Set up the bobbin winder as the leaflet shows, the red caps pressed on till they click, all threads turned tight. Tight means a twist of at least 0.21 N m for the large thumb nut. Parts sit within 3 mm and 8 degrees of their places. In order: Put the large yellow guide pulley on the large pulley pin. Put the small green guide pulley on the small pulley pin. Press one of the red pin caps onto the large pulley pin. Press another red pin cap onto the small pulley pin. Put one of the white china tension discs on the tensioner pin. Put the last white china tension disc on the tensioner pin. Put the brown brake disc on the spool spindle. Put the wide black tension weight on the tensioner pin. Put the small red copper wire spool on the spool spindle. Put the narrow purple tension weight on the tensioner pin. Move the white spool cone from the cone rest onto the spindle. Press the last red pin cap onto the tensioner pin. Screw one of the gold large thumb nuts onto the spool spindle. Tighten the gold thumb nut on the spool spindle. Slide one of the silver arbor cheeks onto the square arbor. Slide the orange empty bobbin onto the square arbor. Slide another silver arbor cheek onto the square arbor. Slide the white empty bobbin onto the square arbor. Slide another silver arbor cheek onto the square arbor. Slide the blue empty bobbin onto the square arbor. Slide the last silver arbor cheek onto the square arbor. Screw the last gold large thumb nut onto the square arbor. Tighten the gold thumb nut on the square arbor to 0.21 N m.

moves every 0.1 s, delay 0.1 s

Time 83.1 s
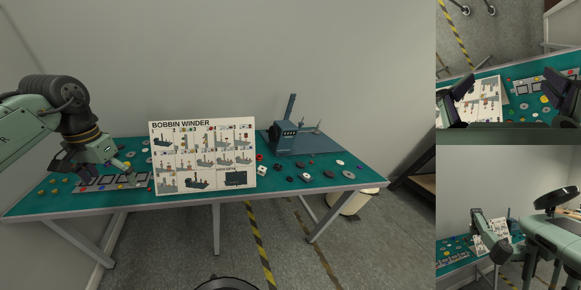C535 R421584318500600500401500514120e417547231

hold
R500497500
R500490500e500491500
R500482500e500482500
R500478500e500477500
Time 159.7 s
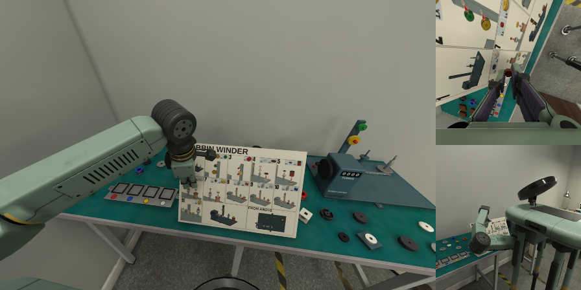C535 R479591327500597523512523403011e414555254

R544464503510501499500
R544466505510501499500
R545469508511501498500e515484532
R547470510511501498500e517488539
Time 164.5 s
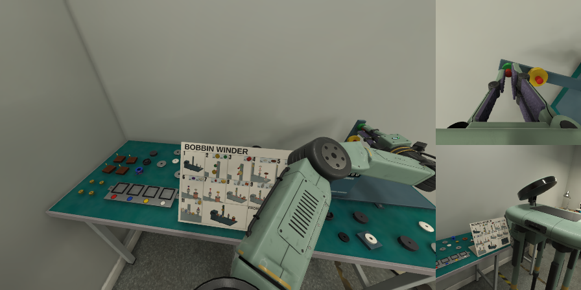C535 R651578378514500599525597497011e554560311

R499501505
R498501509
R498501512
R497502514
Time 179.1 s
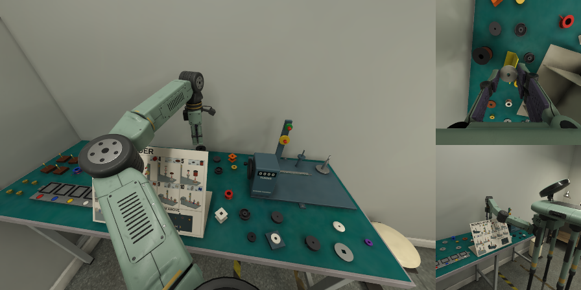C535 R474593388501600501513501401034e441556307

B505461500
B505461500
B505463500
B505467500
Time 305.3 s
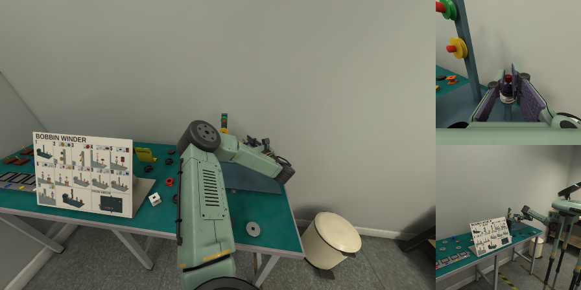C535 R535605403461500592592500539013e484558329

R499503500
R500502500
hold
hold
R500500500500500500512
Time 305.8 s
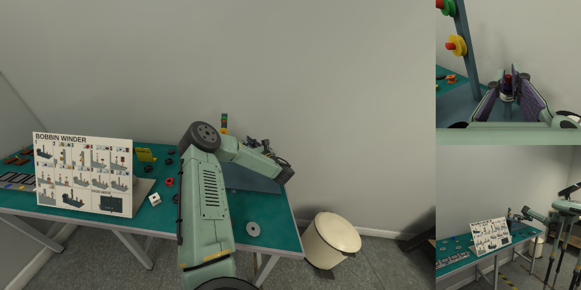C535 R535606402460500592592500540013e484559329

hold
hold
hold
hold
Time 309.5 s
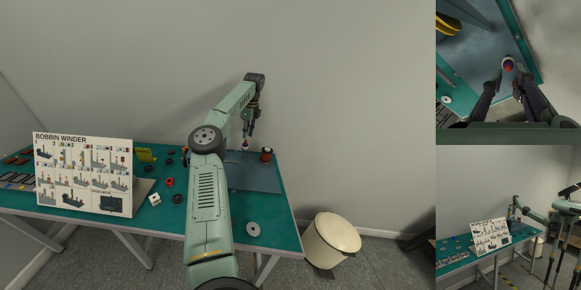C535 R534598405500600500561500579025e490563331

R500500500
R499502500
R499509500
R500516500
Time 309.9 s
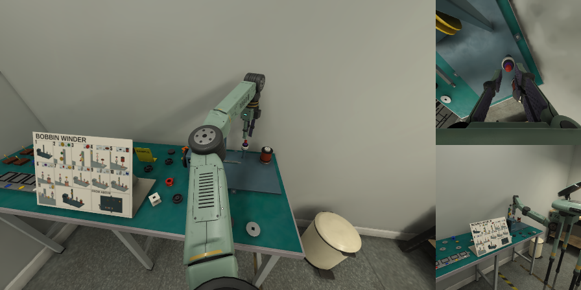C535 R534599405499600500561500579025e490564331

R500518500
R500513500
R500507499
hold
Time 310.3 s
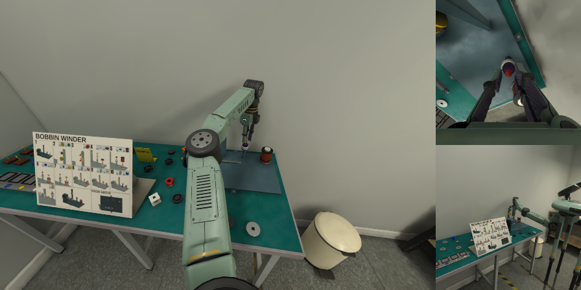C535 R534605405499600500561500579025e487567331

hold
R500500500500500500475
hold
hold
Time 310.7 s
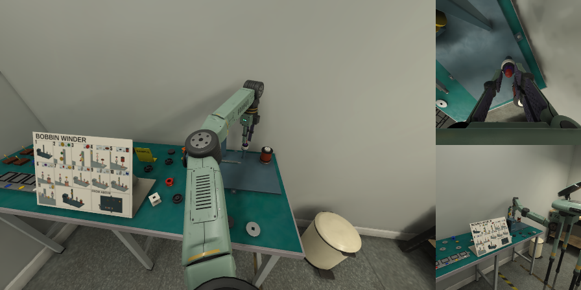C535 R534605405499600500561500579020e487567331

hold
hold
hold
hold
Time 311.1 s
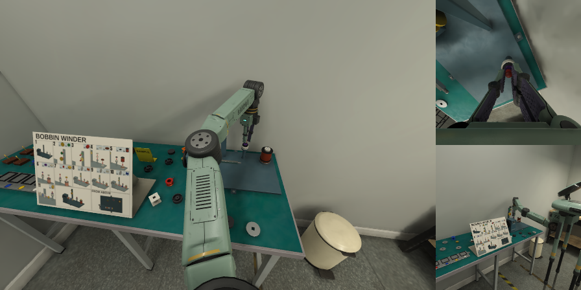C535 R534605405499600500561500579011e487567331

hold
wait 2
R500503500
R500507501
R499510501
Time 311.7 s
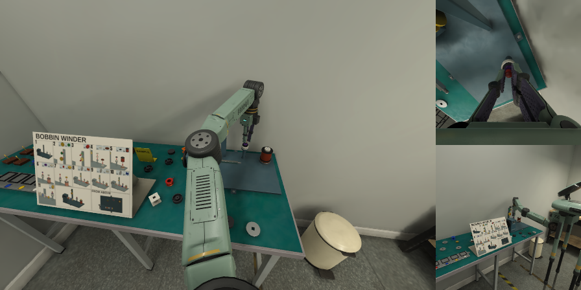C535 R534605405499600500561500579011e487567331

R499512501
R499514501
R499516501
R499518501
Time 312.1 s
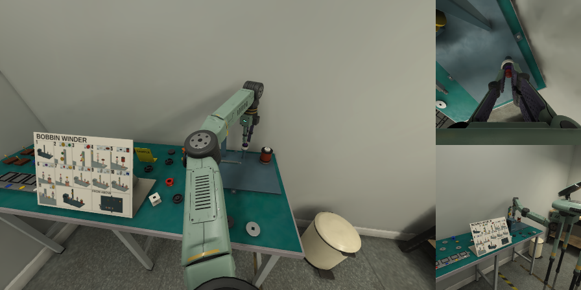C535 R534605406500600501561499579011e487567332

R499518501
hold
hold
R500513501
R500508501
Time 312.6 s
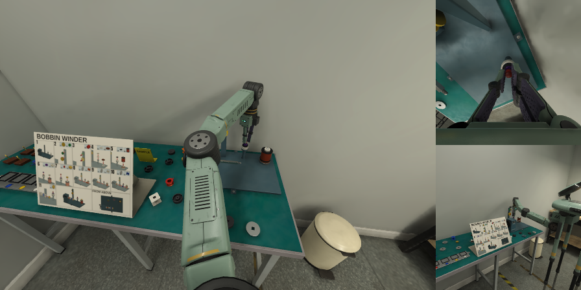C535 R534605406500600501561499579011e487567332

R500504501
R500502500
R500500500
R500498500
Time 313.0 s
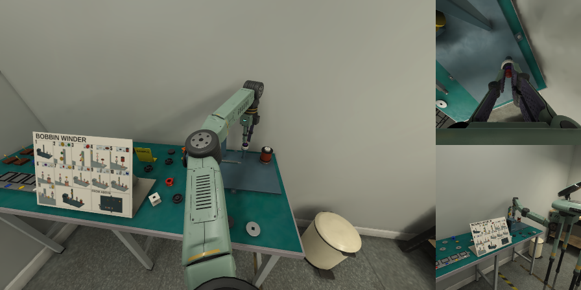C535 R533605405499600500561500579011e487567331

R500497500
hold
hold
R500499500
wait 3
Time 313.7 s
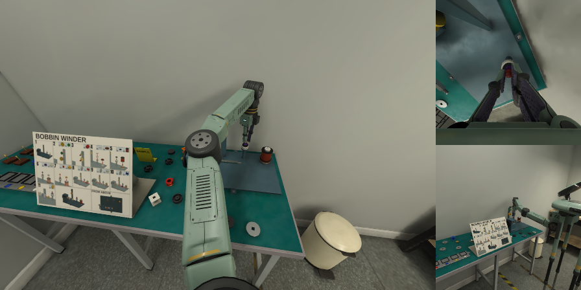C535 R533605405499600500561501579011e487567331

R500499500500500500513
hold
hold
hold
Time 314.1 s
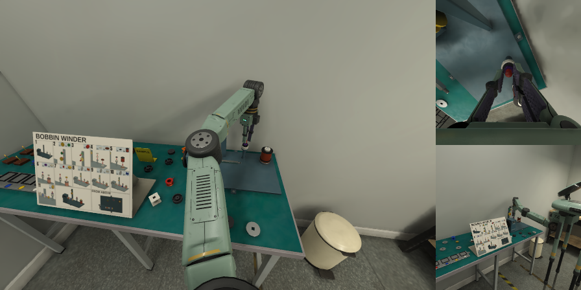C535 R533605405499600500561501579024e487566331

hold
hold
R500497500
R500487500
R497476497500501500518
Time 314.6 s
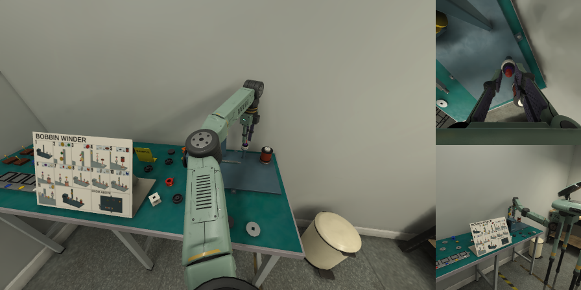C535 R533604405499600500561501579024e488566331

R489469489500502500500
R479469479501503501500e469479489
R469476470501503501500e452481484
R463481464500503501500e445483479
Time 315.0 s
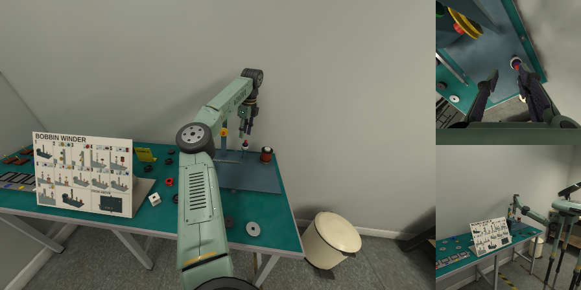C535 R526591397498600501564500577042e477557327

R461485463499503500500e447483475
R461487463499502501500e450484471
R463489464e456491473
R468491469499500500500
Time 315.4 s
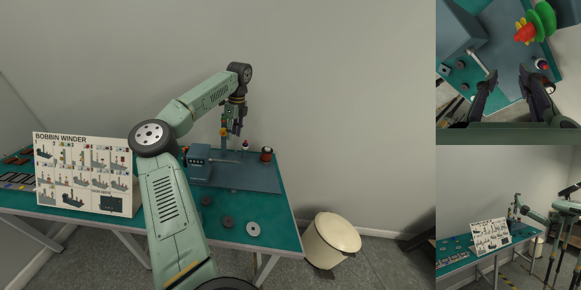C535 R510585382497600502566500575042e456552316

R476494478
R485497486
R494499494
R498500498
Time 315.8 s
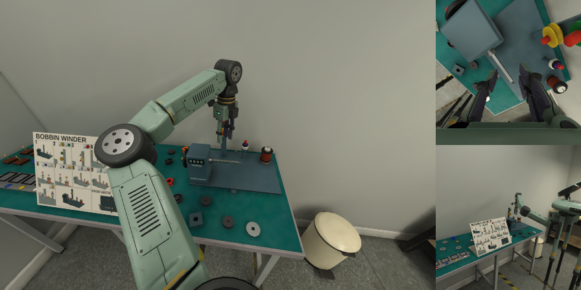C535 R503583376498600502566500575042e448552310

hold
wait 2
B500502500
B501505500
B502509500
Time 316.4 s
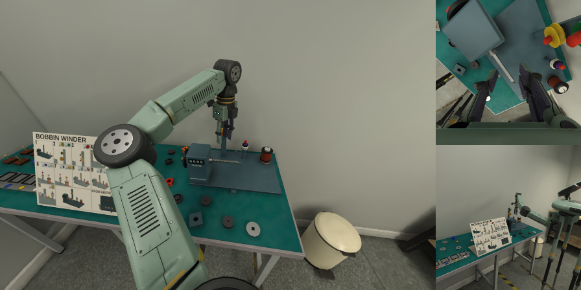C535 R503583376498600501566501575042e448552311

B502512500
R500500500 B503515500
B503518500
B504521500
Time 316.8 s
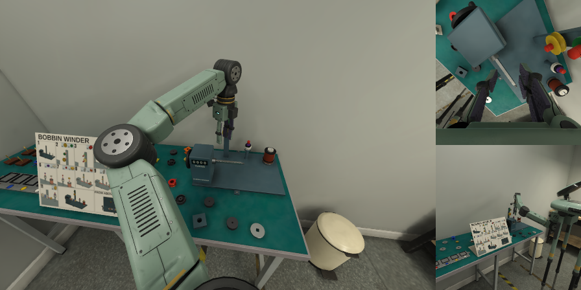C535 R503583376498600501566501575042e448552311

B504524500
B505526500
B505529500
B506531500
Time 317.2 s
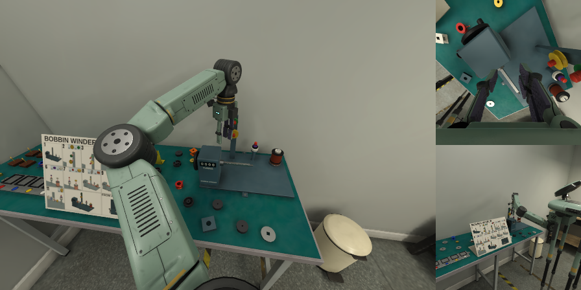C535 R503583376498600501566501575042e447552311

B506534500
B507536500
B507538500
B507540500
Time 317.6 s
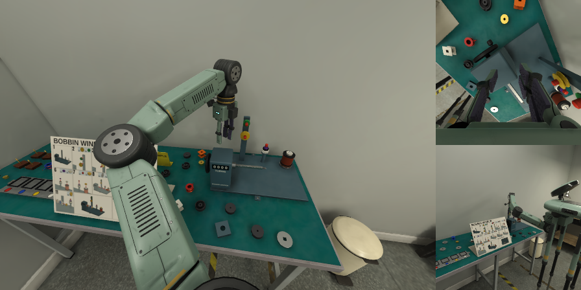C535 R503583376498600501566501575042e446552311

B507541500
B508542500
B508545499
B508545499
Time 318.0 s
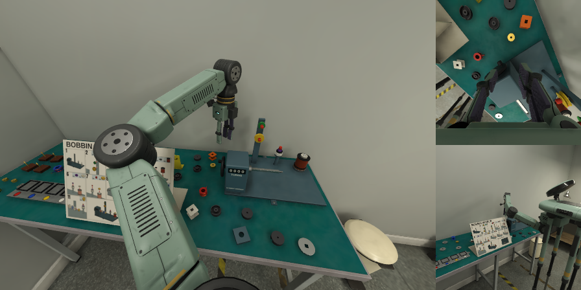C535 R503583376498600501566501575042e446552311

B508547500
B509547500
B509547500
B509549500
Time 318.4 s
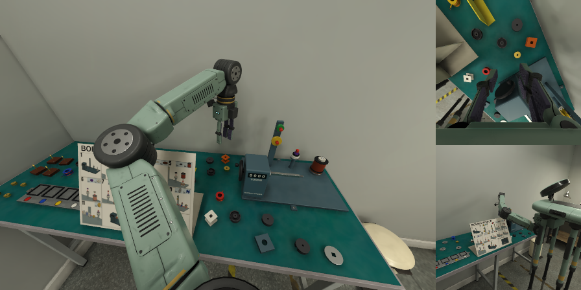C535 R503583376498600501566501575042e446552311

B509549500
B509548500
B509547500
B508546500
